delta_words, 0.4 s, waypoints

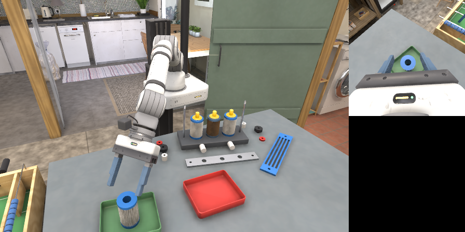R -124 439 389, -27 71 -65, -92 0 38, 72. Camera 583, 0 51 86, 100 0 0

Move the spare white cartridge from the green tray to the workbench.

R down 61 cw 1
